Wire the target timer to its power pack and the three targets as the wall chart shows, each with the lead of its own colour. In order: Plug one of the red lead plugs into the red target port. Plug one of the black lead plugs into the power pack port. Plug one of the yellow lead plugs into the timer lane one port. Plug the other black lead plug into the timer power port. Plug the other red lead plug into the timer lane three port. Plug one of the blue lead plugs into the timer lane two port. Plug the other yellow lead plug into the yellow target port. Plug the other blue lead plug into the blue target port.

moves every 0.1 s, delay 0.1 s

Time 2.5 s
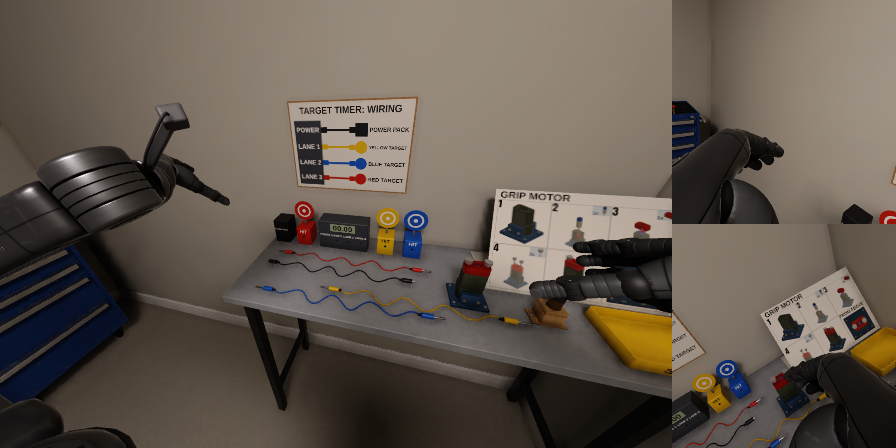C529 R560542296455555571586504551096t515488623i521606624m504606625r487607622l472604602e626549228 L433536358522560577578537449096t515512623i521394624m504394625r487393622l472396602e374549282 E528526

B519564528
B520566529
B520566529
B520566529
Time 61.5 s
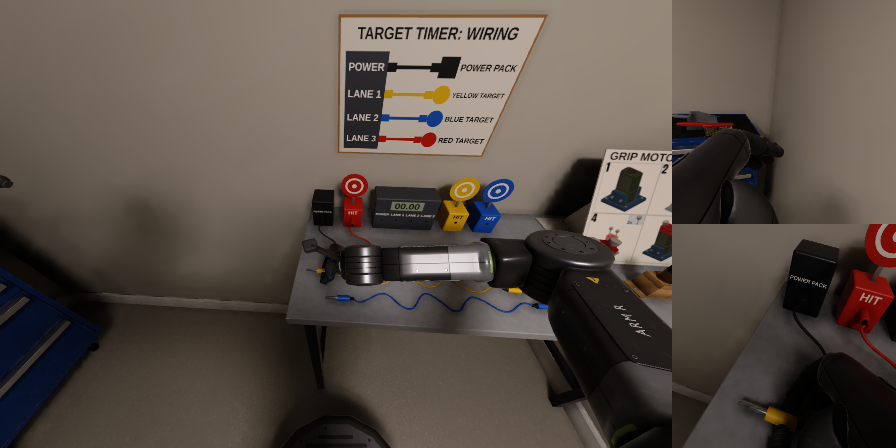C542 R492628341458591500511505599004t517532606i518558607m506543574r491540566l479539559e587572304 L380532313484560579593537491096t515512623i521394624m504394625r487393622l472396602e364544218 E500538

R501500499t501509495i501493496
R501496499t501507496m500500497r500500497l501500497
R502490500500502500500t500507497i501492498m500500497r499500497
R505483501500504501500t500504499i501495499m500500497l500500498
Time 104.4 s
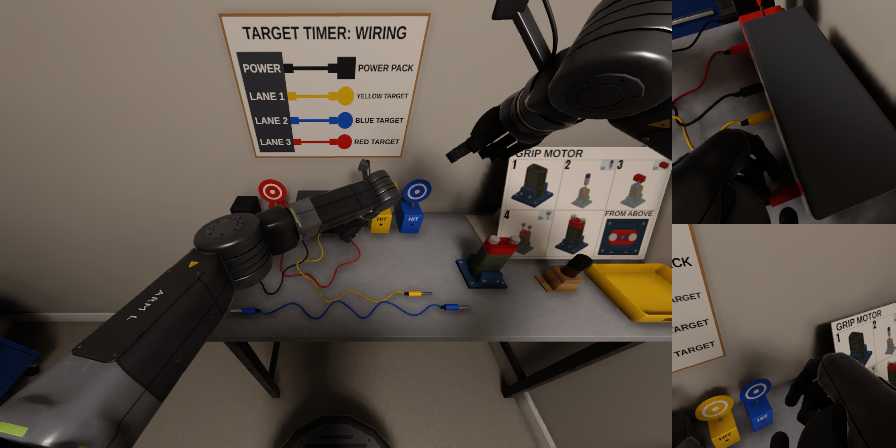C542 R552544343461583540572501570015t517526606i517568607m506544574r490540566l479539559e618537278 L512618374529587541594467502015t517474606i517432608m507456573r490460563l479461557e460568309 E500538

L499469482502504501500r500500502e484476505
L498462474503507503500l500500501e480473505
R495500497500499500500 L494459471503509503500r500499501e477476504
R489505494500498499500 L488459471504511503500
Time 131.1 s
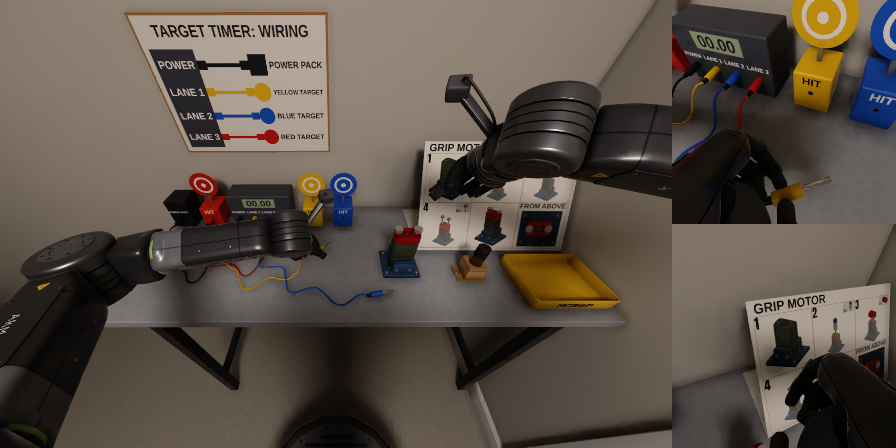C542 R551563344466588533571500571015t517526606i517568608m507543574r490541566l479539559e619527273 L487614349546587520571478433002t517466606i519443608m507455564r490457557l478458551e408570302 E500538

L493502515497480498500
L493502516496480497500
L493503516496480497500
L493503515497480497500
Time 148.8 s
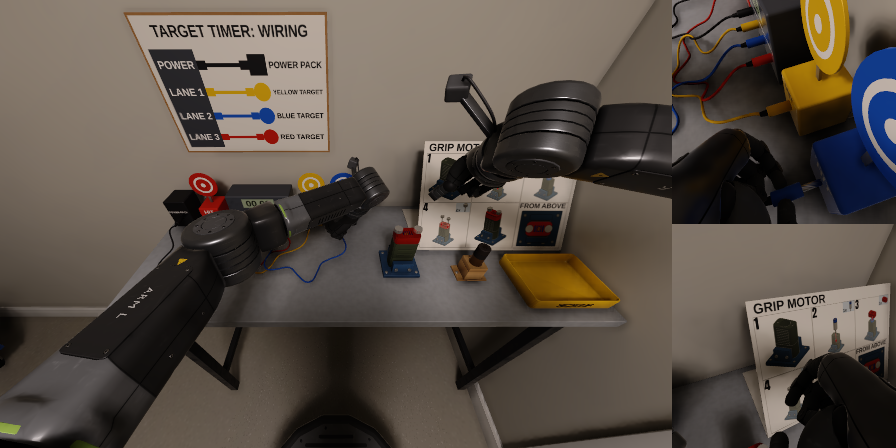C542 R551563344466588533571500571015t517526606i517568608m507543574r490541566l479539559e618527273 L506618376528587541594467505002t517466606i519443607m507456564r490458557l478458551e455567310 E500538

L499499504t503479487i504519486
L499498505l501500500
L499498506t504479487i505521485l500500499
L499498508501500500500t504479488m500499499r500499499
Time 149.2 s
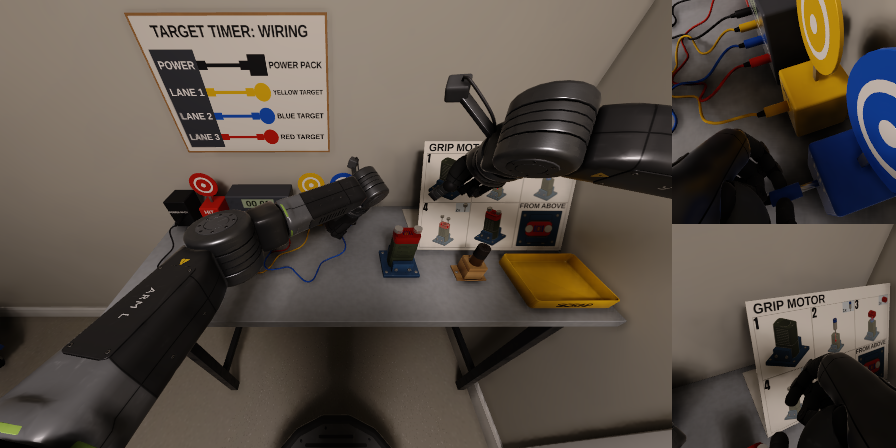C542 R551563344466588533571500571015t517526606i517568608m507543574r490541566l479539559e618527273 L506618377528587540594467505001t517465606i519443607m507456564r490457557l478458552e456567310 E500538

L499498508
L499498507
L499498508
L499498510
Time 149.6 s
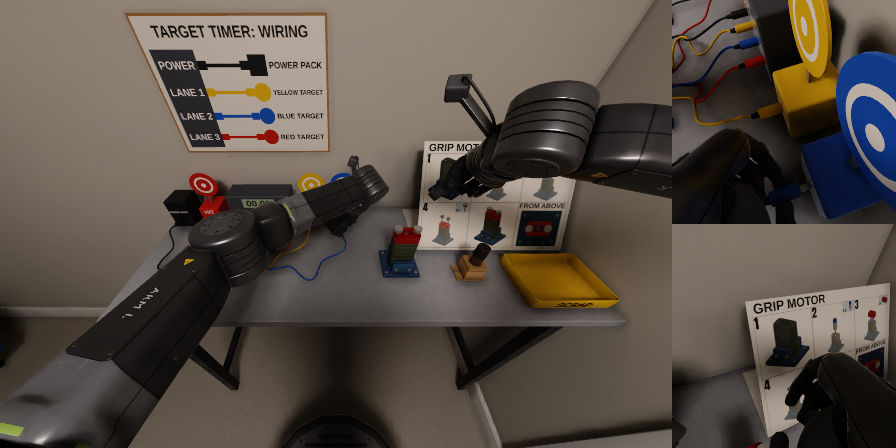C542 R551563344466588533571500571015t517526606i517568608m507543574r490541566l479539559e618527274 L506618380528587541594468505001t516465606i518443608m507455563r490457556l478458551e459567310 E500538

L499497511
L499498511t504479487i505521486
L499498509
hold
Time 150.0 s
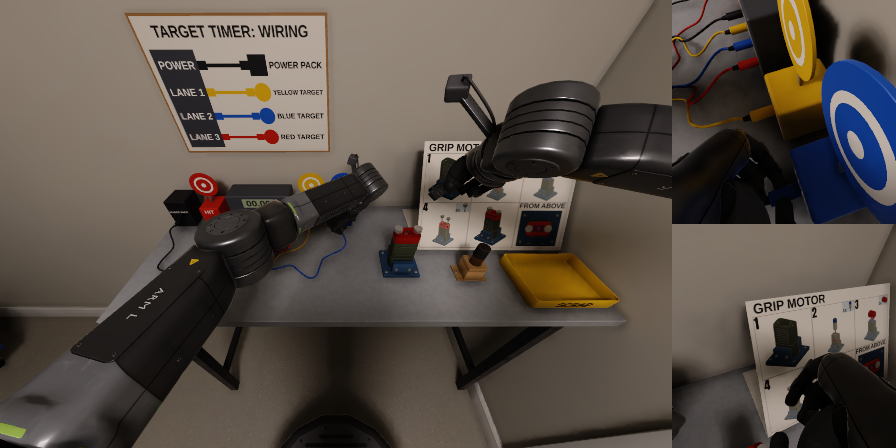C542 R551563344466588533571500571015t517526606i517568608m507543574r490541566l479539559e618527273 L506618382528587541594468505001t516464606i518443608m507455563r490457556l478458551e462566309 E500538

hold
hold
hold
L499498501t502489494i502512493
L499498499t500501500i500501500
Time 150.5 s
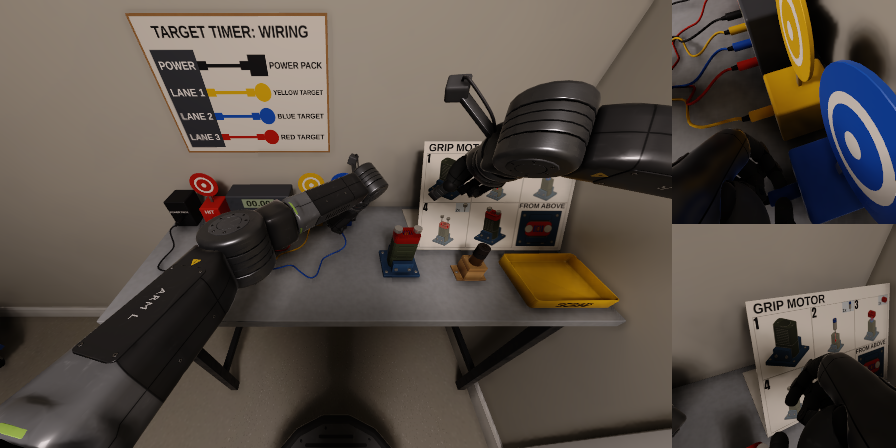C542 R551563344466588533571500571015t517526606i517568608m507543574r490541566l479539559e619527274 L506618382528587541594468505001t516464606i518443608m507455563r490457556l478458551e462566309 E500538

L499498498i500499500
Lt500501500i500499500
Lt500502500i500499499
Lt500503501i500498500
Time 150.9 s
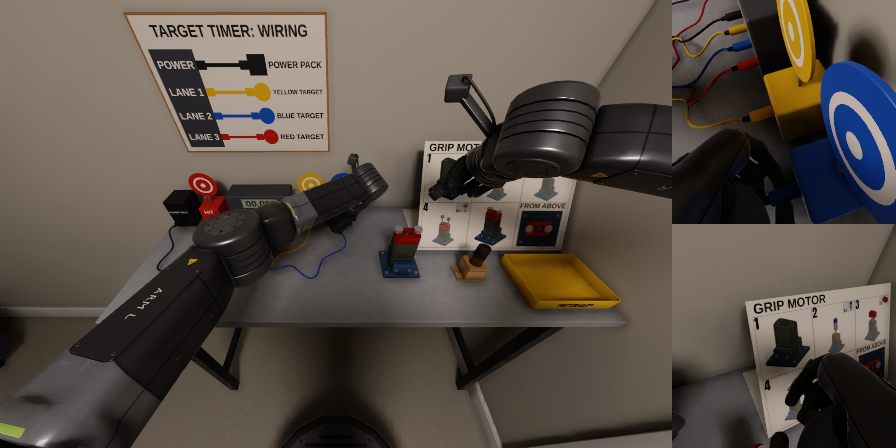C542 R551563344466588533571501571015t517526606i517568608m507543574r490541566l479539559e618527273 L506618381528587541594468505003t516466606i518441608m507455563r490457556l478458551e460566309 E500538

Lt500509501i499491499m500501504r500502503l501502502
Lt501507500i499490499m500502507r500501503l501502503
Lt501504500i499494500m500502507r500502506l501502506
Li500499500m500500506r500501504
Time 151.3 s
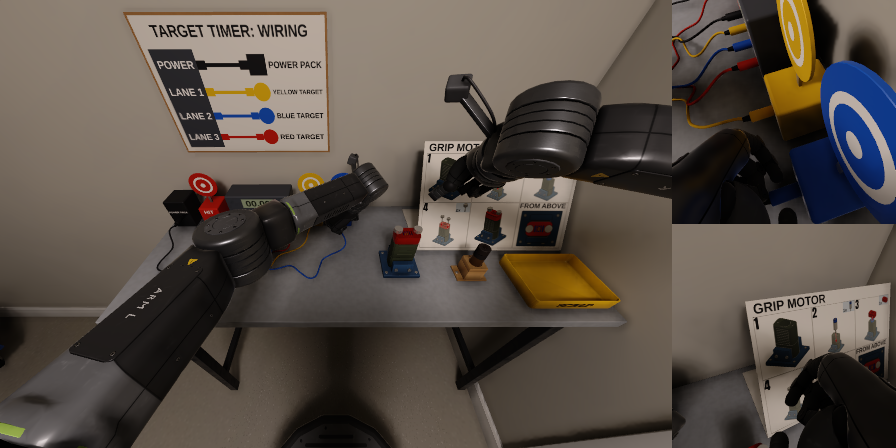C542 R551563344466588533571500571015t517526606i517568608m507543574r490541566l479539559e618527273 L506618381528587541594468505015t516474607i517431607m507456568r490458559l479460554e460566309 E500538

L499496498m500500504
L499492496i500501500m499500503r500500502l500500502
L499484492500501500500
L499475486501503501500m500500501r500500502l500500502
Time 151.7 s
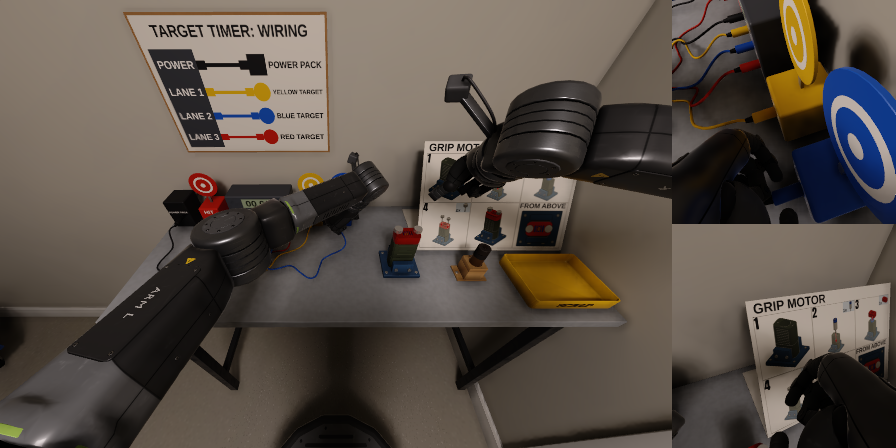C542 R551563344466588533571500571015t517526606i517568608m507543574r490541566l479539559e618527273 L506616380528587541595468505015t517474607i517432608m506457573r490459563l479461558e460566309 E500538

L498465479502506502500r500500502e478479505
L497459472503510504500e472470505
L492456468503513505500r500501501e465470503
L483459468503515505500e462477502
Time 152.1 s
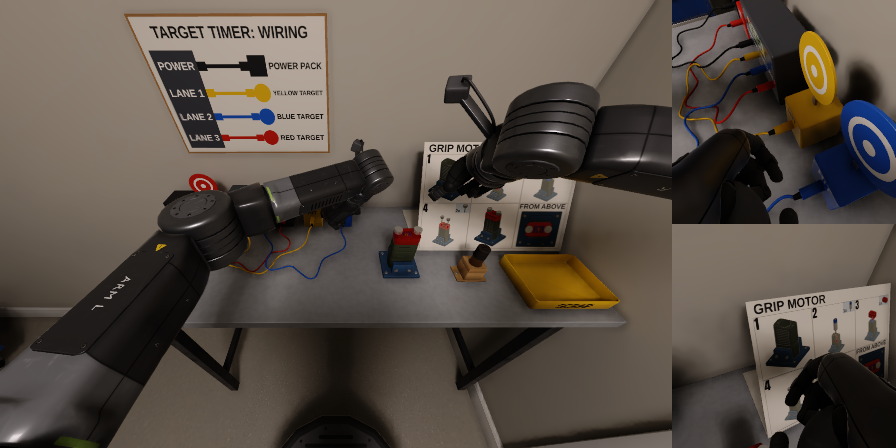C542 R551563344466588533571500571015t517526606i517568608m507543574r490541566l479539559e618527273 L505603372529586541596471494015t517474607i517432608m506457574r490459565l478461560e451559311 E500538

L470463473503516505500e454480499
L458467477503517506500e444480494
L451470480503516506500
L449470481503516506500
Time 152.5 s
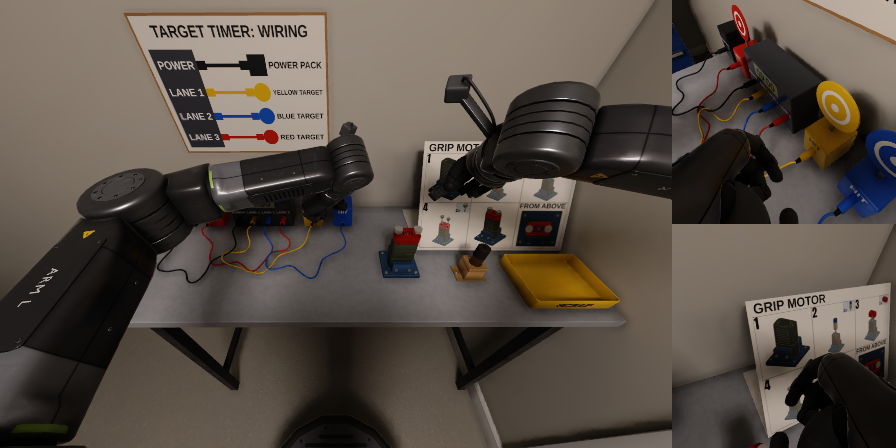C542 R551563344466588533571500571015t517526606i517568608m507543574r490541566l479539559e618527273 L493589362531587539594479472015t517474607i517432608m506457574r490460566l478461560e432550310 E500538

L449471481503516506500
L449471481503516506500
L449471481503516505500e442486469
L449471481504516505500
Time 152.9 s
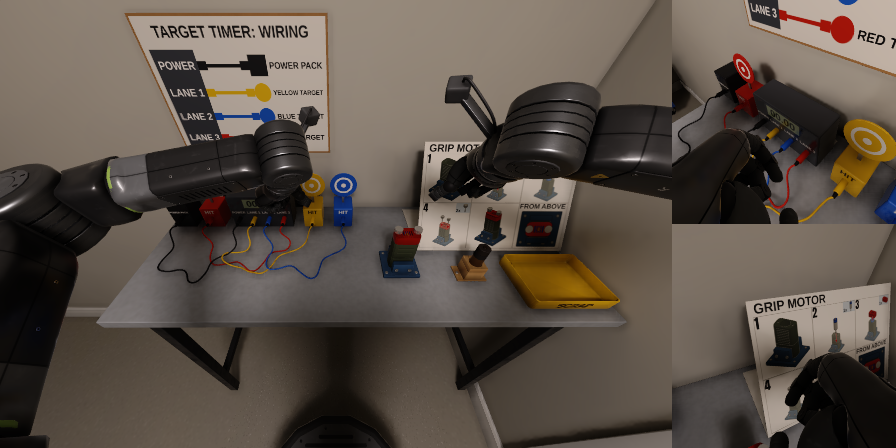C542 R551563344466588533571500571015t517526606i517568608m507543574r490541566l479539559e619527273 L474578354532587536587488451015t517474607i517432608m506457574r490460566l478461560e409545303 E500538

L450471481504516505500
L452472481503515506500
L460477484503512505500
L471483489502509503500
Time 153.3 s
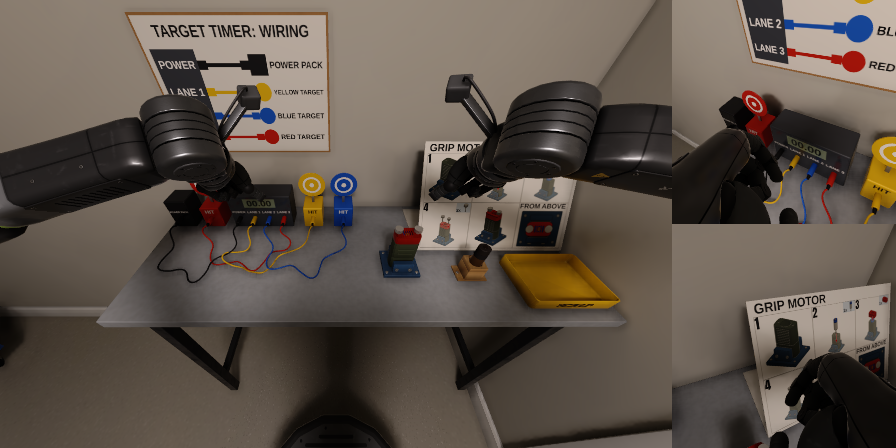C542 R551563344466588533571500571015t517526606i517568608m507543574r490541566l479539559e619527273 L453565347533588534574498432015t517474607i517432608m506457574r490460566l478461560e385542284 E500538

L484490493501506502500
L493494497
hold
hold
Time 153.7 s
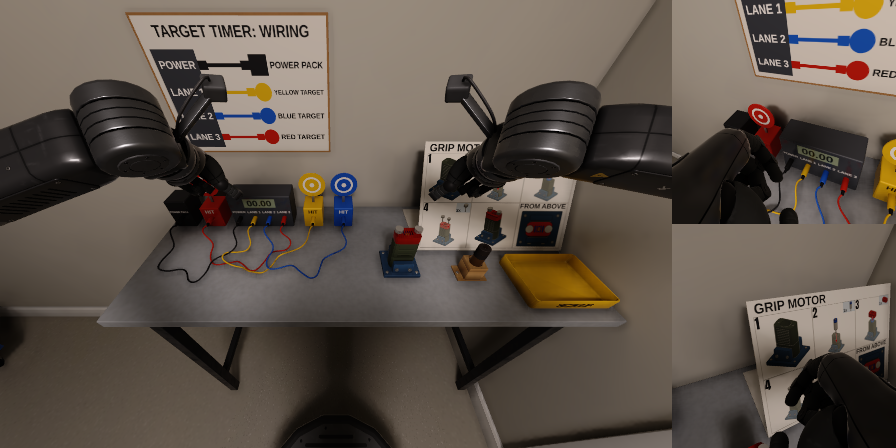C542 R551563344466588533571500571015t517526606i517568608m507543574r490541566l479539559e619527273 L448563345533588533570500428015t517474607i517432608m506457574r490460566l478461560e381542280 E500538

hold
hold
hold
L501499499
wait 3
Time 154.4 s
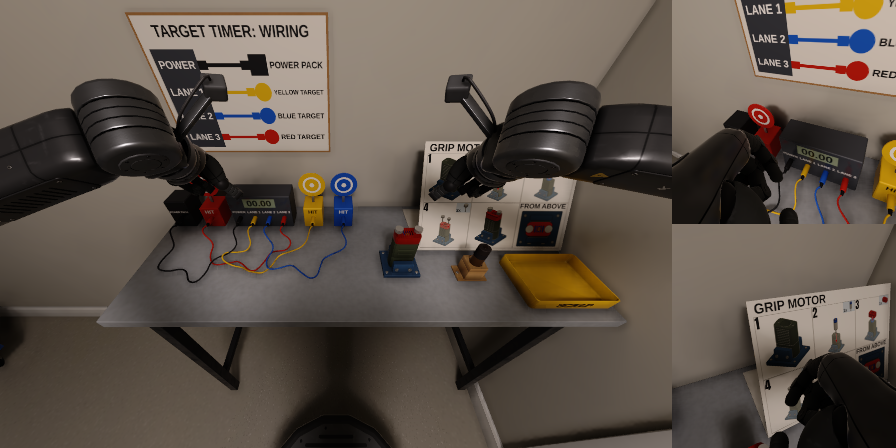C542 R551563344466588533571500571015t517526606i517568608m507543574r490541566l479539559e619527273 L449563345533588533570500429015t517474607i517432608m506457574r490460566l478461560e381542280 E500538

hold
hold
hold
hold
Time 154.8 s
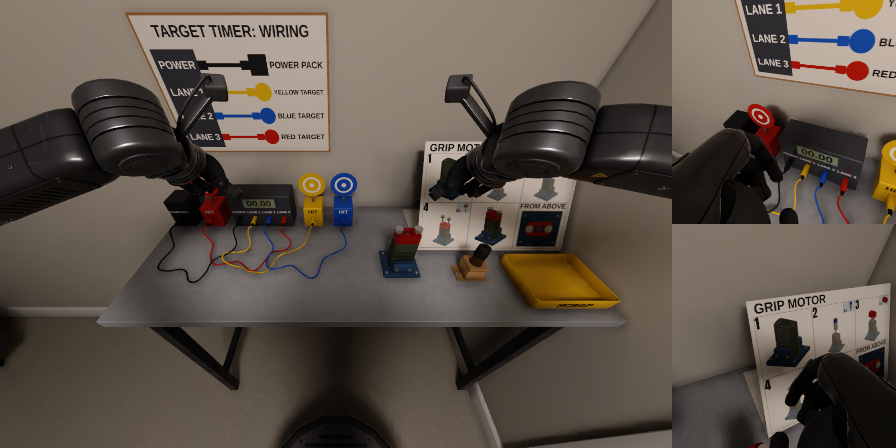C542 R551563344466588533571500571015t517526606i517568608m507543574r490541566l479539559e619527273 L448563345533588533570500429015t517474607i517432608m506457574r490460566l478461560e381542280 E500538

hold
hold
hold
hold
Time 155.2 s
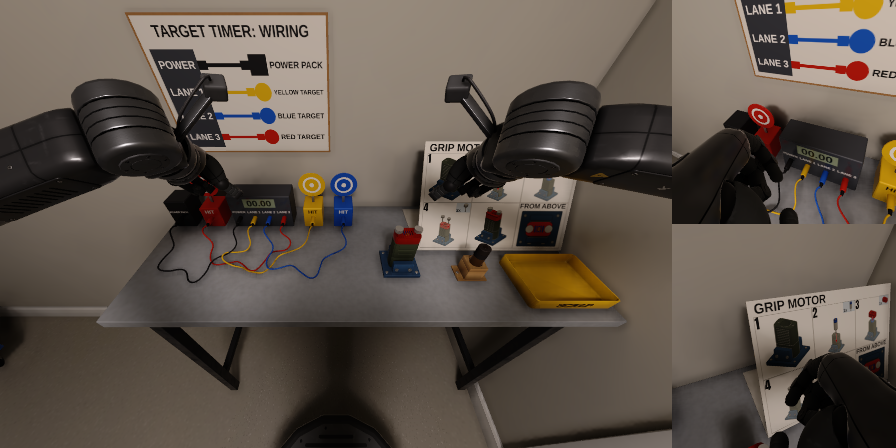C542 R551563344466588533571500571015t517526606i517568608m507543574r490541566l479539559e619527273 L448563345533588533570500429015t517474607i517432608m506457574r490460566l478461560e381542280 E500538

done
